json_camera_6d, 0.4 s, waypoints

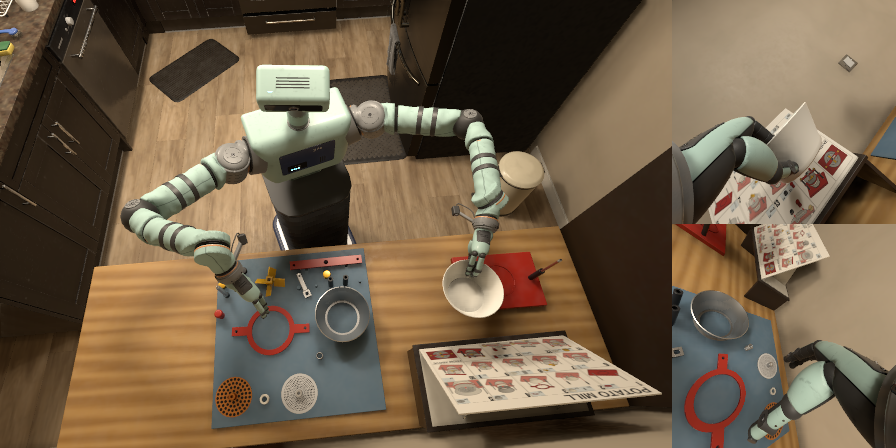R -217 196 928, -11 49 86, 72 64 -27, 81, tips 13 -10 103, 18 89 104, 3 90 105. L 351 125 939, -16 90 41, 20 -38 90, 0, tips 12 -32 104, 16 -43 106, 3 -43 105. Base. Camera 1207, -1 -43 -90
{"right": {"position": [-0.217, 0.196, 0.928], "rotation": [0.683, -0.593, 0.427, 0.721, 0.638, -0.269], "gripper": 0.081, "thumb": [0.013, -0.010, 0.103], "index": [0.018, 0.089, 0.104], "middle": [0.003, 0.090, 0.105]}, "left": {"position": [0.351, 0.125, 0.939], "rotation": [-0.966, -0.229, 0.118, 0.200, -0.377, 0.904], "gripper": 0.000, "thumb": [0.012, -0.032, 0.104], "index": [0.016, -0.043, 0.106], "middle": [0.003, -0.043, 0.105]}, "base": [0.000, 0.000, 0.000]}

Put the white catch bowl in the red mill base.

{"right": {"position": [-0.217, 0.197, 0.928], "rotation": [0.683, -0.593, 0.427, 0.721, 0.638, -0.269], "gripper": 0.081, "thumb": [0.013, -0.010, 0.103], "index": [0.018, 0.089, 0.104], "middle": [0.003, 0.090, 0.105]}, "left": {"position": [0.351, 0.126, 0.939], "rotation": [-0.966, -0.229, 0.118, 0.200, -0.377, 0.905], "gripper": 0.000, "thumb": [0.014, -0.047, 0.099], "index": [0.016, -0.032, 0.101], "middle": [0.004, -0.039, 0.103]}, "base": [-0.003, -0.001, 0.184]}
